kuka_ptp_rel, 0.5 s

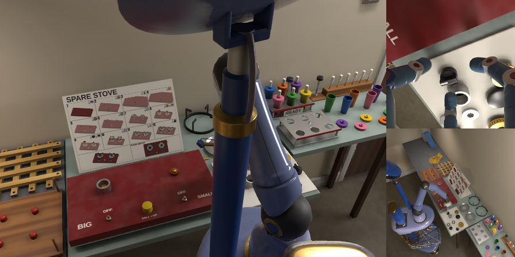R joints -46 29 -34 125 30 34 23, 414 106 93, 0 1 -100, 83 -56 -1, 57, tips 0 -36 147, 31 18 147, -32 18 147. Torso joints 575. Base. Camera -416 198 948, 78 2 -63, 2 -100 -1

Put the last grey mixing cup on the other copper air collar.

PTP_REL {A1 15.93, A2 1.41, A3 3.14, A4 0.16, A5 1.06, A6 -2.01, A7 -20.23}
GRIP(56.8)
